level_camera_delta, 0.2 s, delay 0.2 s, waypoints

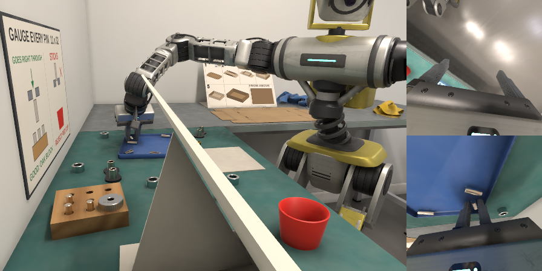R -227 274 915, -22 86 45, -90 0 -44, 18. L 505 136 316, 0 100 0, 71 0 -70, 110. Base. Camera 1096, 1 28 96, 100 -3 0

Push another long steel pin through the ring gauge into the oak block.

R500500500500500500482 L500500500 B499500500
